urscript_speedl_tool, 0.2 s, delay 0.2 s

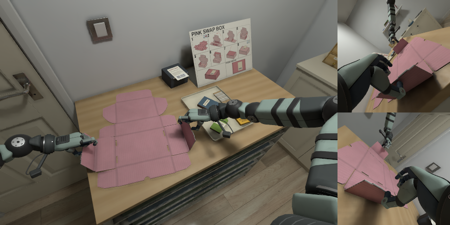R 72 556 408, -45 89 4, -88 -46 9, 28, tips 16 13 90, 13 70 91, 5 37 62, -8 34 55. L -294 560 305, 42 89 16, -83 45 -34, 32, tips 12 -9 91, 13 -69 91, 5 -37 62, -8 -34 55. Base. Head -14 49. Camera 635, 0 75 66, 100 0 0

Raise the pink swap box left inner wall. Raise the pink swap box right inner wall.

speedl(in_tool([-0.024, 0.022, -0.045, 0.46, 0.07, -0.15]), a=5) # right
rq_move(152) # right
set_thumb([0.000, 0.000, 0.000]) # right
set_index([0.000, 0.000, 0.000]) # right
set_middle([0.000, 0.000, 0.000]) # right
set_ring([0.000, 0.000, 0.000]) # right
speedl(in_tool([-0.032, -0.014, -0.042, -0.47, -0.07, -0.11]), a=5) # left
rq_move(159) # left
set_thumb([0.000, 0.000, 0.000]) # left
set_index([0.000, 0.000, 0.000]) # left
set_middle([0.000, 0.000, 0.000]) # left
set_ring([0.000, 0.000, 0.000]) # left
set_base([0.000, 0.000, 0.00])
set_head([0.00, 0.00])
